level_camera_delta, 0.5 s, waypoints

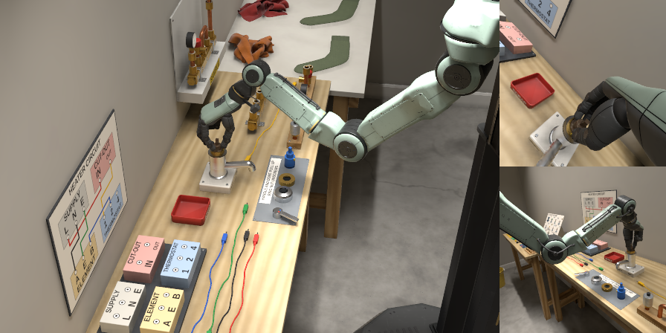R -115 1321 1818, -1 100 0, -100 -1 -7, 16, tips 20 36 149, 31 69 150, 9 72 150, -13 48 78. Base. Camera 1471, -1 61 79, 100 1 0

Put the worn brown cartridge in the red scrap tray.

R494444488500500500485t501510497i499496499m499495498r500501493 B500500500
